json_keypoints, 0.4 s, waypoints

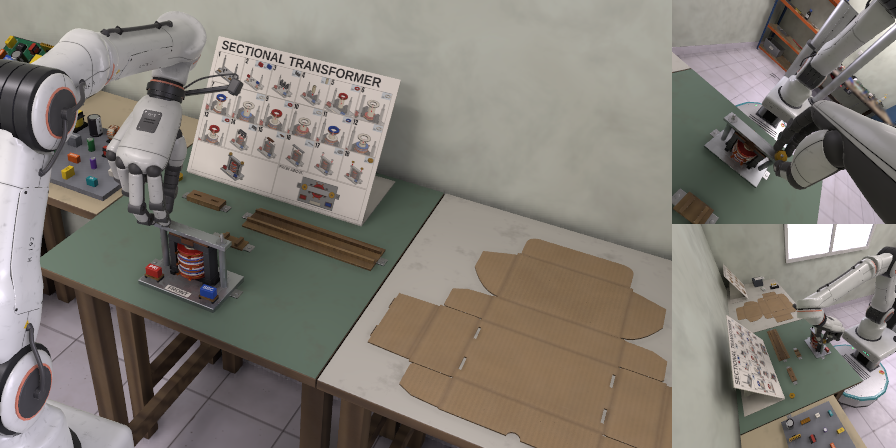R 499 8 129, -1 -1 -100, -100 -3 1, 14, tips 18 49 175, 34 84 177, 8 86 178, -14 57 86, -30 57 77. Base. Camera -436 -604 899, 77 24 -58, 33 -94 5
{"arm": {"points": [499.9, 8.4, 248.7, 516.0, 8.4, 128.6, 482.0, 7.3, 128.8], "thumb": [18.4, 49.5, 175.5], "index": [34.2, 84.0, 177.3], "middle": [8.1, 85.6, 177.7], "ring": [-13.7, 57.2, 85.8], "little": [-29.8, 57.0, 76.9]}, "base": [0.0, 0.0, 0.000]}

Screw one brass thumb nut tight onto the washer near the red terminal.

{"arm": {"points": [498.4, 7.8, 249.2, 508.3, 5.1, 129.2, 488.5, 10.9, 129.2], "thumb": [26.8, 88.2, 158.6], "index": [30.7, 65.6, 170.4], "middle": [7.8, 64.9, 167.8], "ring": [-14.7, 58.7, 80.5], "little": [-30.2, 58.7, 72.9]}}
